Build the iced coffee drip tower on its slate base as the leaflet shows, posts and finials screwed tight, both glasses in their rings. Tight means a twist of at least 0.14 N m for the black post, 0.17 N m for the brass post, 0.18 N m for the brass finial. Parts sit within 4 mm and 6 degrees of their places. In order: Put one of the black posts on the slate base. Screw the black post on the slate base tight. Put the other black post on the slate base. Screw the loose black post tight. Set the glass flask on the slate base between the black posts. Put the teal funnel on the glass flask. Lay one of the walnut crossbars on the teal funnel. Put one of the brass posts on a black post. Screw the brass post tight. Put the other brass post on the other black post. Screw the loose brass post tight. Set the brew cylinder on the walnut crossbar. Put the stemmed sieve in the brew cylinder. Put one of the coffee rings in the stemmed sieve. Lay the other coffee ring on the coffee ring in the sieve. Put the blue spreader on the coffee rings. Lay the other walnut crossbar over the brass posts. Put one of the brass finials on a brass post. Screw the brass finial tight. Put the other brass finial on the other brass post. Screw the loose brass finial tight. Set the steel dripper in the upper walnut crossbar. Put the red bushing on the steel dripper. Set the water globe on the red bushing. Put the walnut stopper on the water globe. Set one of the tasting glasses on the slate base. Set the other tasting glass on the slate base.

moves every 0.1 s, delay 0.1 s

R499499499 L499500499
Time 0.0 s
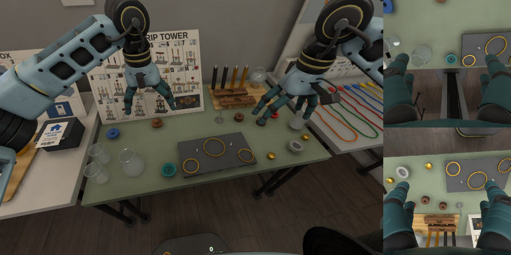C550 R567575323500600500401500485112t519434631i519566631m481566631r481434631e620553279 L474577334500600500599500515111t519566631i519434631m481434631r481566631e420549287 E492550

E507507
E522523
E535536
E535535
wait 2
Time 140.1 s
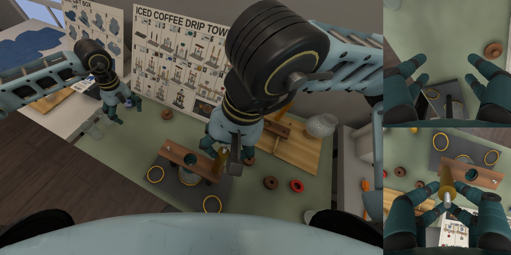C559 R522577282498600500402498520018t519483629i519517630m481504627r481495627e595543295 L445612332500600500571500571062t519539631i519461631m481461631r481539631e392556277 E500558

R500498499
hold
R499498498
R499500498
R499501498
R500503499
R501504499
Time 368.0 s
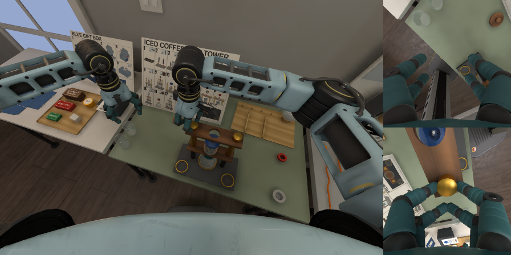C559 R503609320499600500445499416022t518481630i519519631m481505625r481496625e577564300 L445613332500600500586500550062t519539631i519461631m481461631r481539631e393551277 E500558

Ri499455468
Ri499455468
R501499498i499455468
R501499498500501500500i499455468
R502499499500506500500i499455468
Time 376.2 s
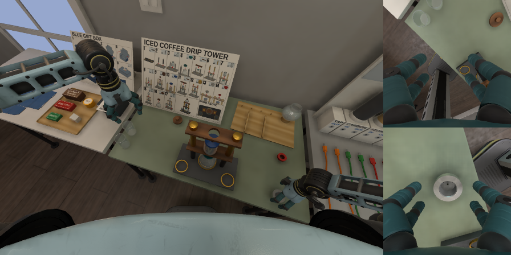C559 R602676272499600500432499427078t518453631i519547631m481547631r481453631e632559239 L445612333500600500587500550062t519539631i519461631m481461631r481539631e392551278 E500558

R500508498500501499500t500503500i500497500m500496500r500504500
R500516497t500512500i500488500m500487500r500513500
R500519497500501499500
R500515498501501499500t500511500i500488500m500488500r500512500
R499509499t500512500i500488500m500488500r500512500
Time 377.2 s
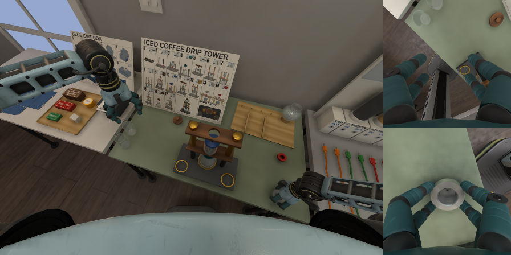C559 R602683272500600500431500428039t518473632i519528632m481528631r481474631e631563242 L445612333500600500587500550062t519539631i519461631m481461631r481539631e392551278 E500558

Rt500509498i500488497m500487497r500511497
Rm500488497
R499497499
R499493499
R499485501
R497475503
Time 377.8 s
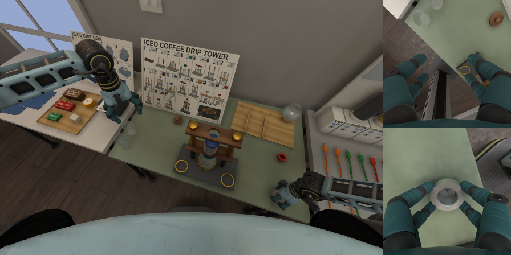C559 R601681272500600500431500428038t518473631i519527631m481527631r481475630e631562241 L445612333500600500587500550062t519539631i519461631m481461631r481539631e392551278 E500558

R492461508
R485446515t500509498i500487497m500487497
R478433523t500510498i500485496m500485496r500512497
R473425530t500512497i500483495m500483495r500515496
R468422533i500482495m500482495
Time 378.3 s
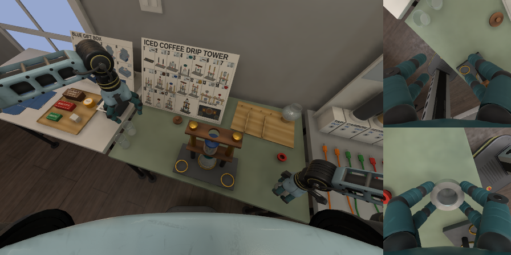C559 R597663277500600501431501428037t519474631i519527631m481526631r481475630e632555237 L445612333500600500587500550062t519539631i519461631m481461631r481539631e392551278 E500558

R465422535
R463422536
R461423537
R459424537
R456425536e493514548
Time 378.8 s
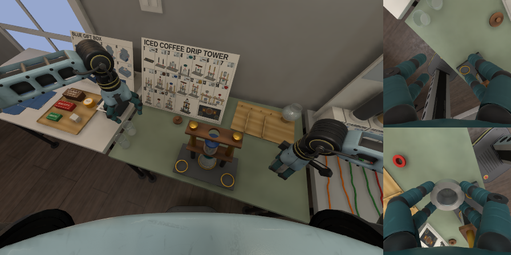C559 R581629293501600501431501428037t519474631i519526631m481526631r481475630e632552240 L445612333500600500587500550062t519539631i519461631m481461631r481539631e392551278 E500558

R452427535
R447429535
R441435532
R433443528
R426457522
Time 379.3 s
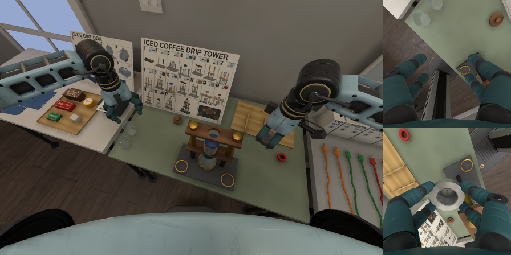C559 R560602307501600500431501428037t519474631i519526631m481526631r481475630e624557266 L445613332500600500586500550062t519539631i519461631m481461631r481539631e392551277 E500558

R420473515
R421491509
R427507504e444505549
R441517502
R457522501
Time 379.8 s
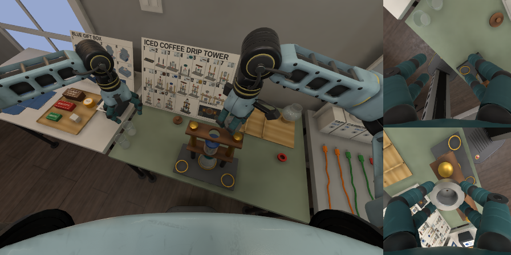C559 R531598311501600500431501428037t519474631i519526631m481526631r481475630e603559290 L445613332500600500586500550062t519539631i519461631m481461631r481539631e393551277 E500558

R474519501
R487512500
hold
hold
hold
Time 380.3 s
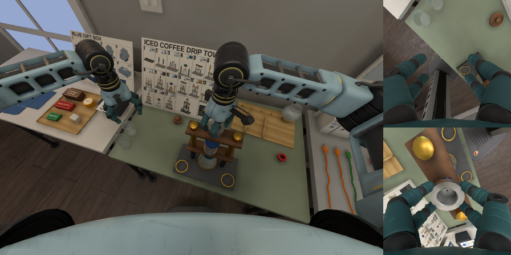C559 R524603312500600500431501428037t519474631i519526631m481526631r481475630e597561293 L445612332500600500587500550062t519539631i519461631m481461631r481539631e392551277 E500558

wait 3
R502500499
hold
hold
R501499498i501482495m501483495r501515496
Ri501482495m501483495r501515496
Ri501482495m501483495r501515496
Ri501482495m501483495r501515496
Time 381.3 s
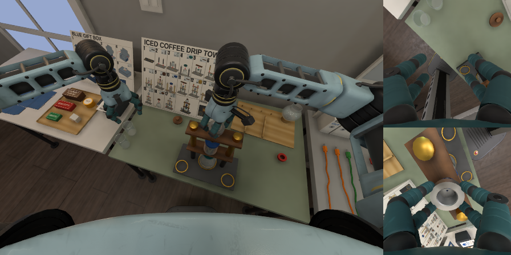C559 R525603312500600500431500428037t519474631i519526631m481526631r481475630e598561293 L445613332500600500587500550062t519539631i519461631m481461631r481539631e393551277 E500558

R501501499i501482495m501483495r501515496
R500503499i501482495m501483495r501515496
R500505499i501482495m501483495r501515496
R500506499i501482495m501483495r501515496
R501506499i501482495m501483495r501515496
R501506499500500501500i501482495m501483495r501515496
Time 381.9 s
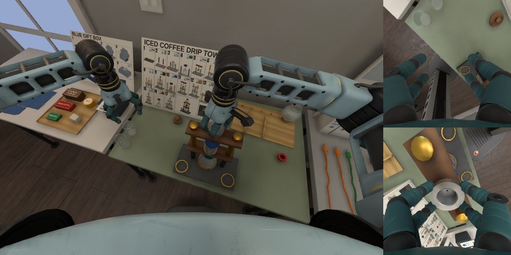C559 R525605312500600500431500428037t519474631i519526631m481526631r481475630e598562293 L445613332500600500587500550062t519539631i519461631m481461631r481539631e393551277 E500558

R501505499i502482495m502483495r502515496
R501505499i502482495m502483495r502515496
R501505499i502482495m502483495r502515496
R500506499i502482495m502483495r502515496
R500507498i502482495m502482495r502515496
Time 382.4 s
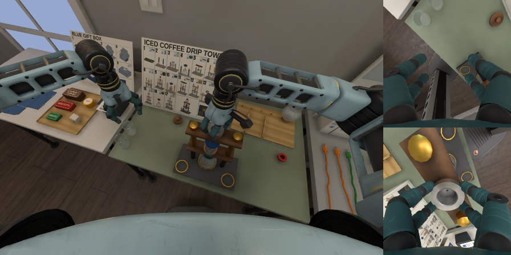C559 R525607312499600500431500428037t519474631i519526631m481526631r481475631e598563292 L445612332500600500587500550062t519539631i519461631m481461631r481539631e393551277 E500558

R500507498t499512497i502482495m502482495r502515496
R501507498i502482495m502483495r502515496
R501506499500500500500i502482495m502483495r502515496
Ri502482494m502482494r502515495
Ri502482494m502482494r502515495
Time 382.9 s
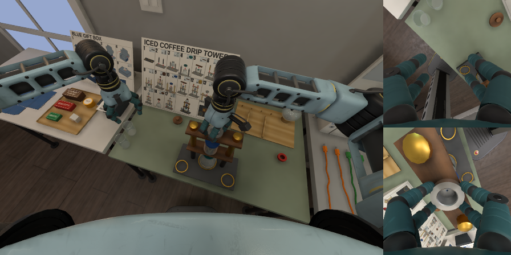C559 R525610312500600500431500428037t518474631i519526631m481526631r481475631e598564292 L445612332500600500587500550062t519539631i519461631m481461631r481539631e393551277 E500558

Rt500511497i502482494m502482494r502515495
Ri502483495m502483495r502515496
Ri502483495m502483495r502515496
Ri502483494m502483494r502515495
Rt499508498i501488496m501488496r501511497
Rt500502499i500496499m500496499r500503499
Rt500499500i500501500m500501500r500499500
Rt500496500i500503500m500503500r500496500
Rt500495500i500505500m500505500r500494500
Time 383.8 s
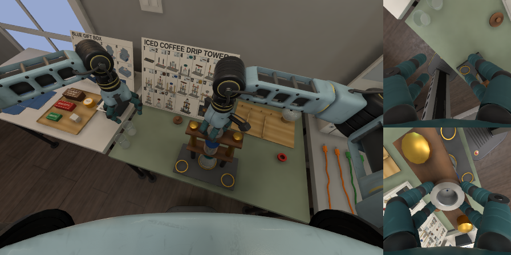C559 R525610312500600500431500428040t519472630i519528631m481527630r481474631e598564292 L445613332500600500587500550062t519539631i519461631m481461631r481539631e393551277 E500558

Rt500490500i500510500m500510500r500489500
Rt500489500i500508500m500511500
Rt500490501m500510501
Ri500502501m500505501r500498501
Rt500499501m500501501
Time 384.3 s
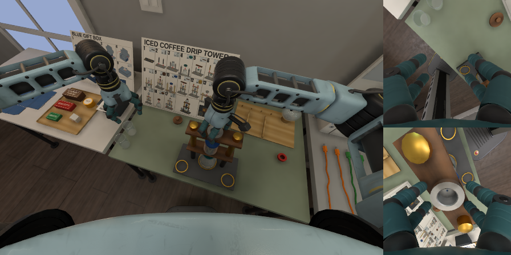C559 R525610312500600500431500428061t519460631i519537631m481538631r481463631e598564292 L445613332500600500587500550062t519539631i519461631m481461631r481539631e393551277 E500558

Rt500503500
Rt500505500i500499500
Rt500501500i500497500m500497500r500503500
Rt500506499i500488498m500488498r500512498
Rt500512498i500480496m500480496r500520496
